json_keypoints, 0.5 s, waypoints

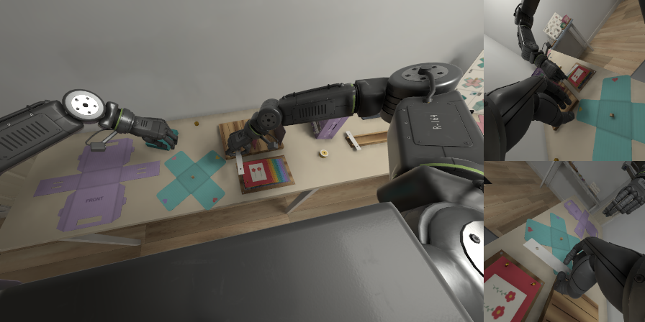R 431 -64 917, 5 0 -100, 0 100 0, 8, tips 14 24 91, 15 53 91, 5 37 53, -8 34 48, -18 35 43. L 456 154 1004, 10 -14 -99, 17 98 -12, 12, tips 13 -27 105, 19 -52 106, 5 -52 105, -9 -34 56, -18 -33 50. Base. Head -12 60. Camera 119 -13 1421, 49 -10 -87, -20 -98 0
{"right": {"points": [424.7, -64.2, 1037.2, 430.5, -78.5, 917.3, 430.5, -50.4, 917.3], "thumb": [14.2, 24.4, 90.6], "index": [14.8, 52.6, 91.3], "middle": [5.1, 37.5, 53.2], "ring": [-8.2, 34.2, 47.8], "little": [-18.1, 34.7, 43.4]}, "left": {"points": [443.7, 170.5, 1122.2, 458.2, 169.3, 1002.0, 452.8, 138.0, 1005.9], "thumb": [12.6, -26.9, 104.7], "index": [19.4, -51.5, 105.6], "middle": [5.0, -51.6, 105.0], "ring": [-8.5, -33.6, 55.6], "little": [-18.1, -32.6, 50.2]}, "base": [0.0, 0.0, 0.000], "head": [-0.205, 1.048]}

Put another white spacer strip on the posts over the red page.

{"right": {"points": [441.3, -65.5, 972.0, 435.2, -75.5, 852.2, 435.2, -55.5, 852.2], "thumb": [15.1, 32.5, 87.2], "index": [16.3, 45.0, 88.0], "middle": [5.2, 37.0, 53.5], "ring": [-8.3, 33.8, 48.3], "little": [-17.9, 34.8, 43.4]}, "left": {"points": [443.7, 170.6, 1122.1, 458.2, 169.3, 1001.9, 452.8, 138.1, 1005.9], "thumb": [12.5, -26.4, 104.7], "index": [19.4, -51.6, 105.6], "middle": [5.0, -51.0, 105.8], "ring": [-8.6, -33.8, 55.0], "little": [-17.9, -32.5, 50.3]}, "base": [0.1, -0.3, 0.000], "head": [-0.206, 1.047]}
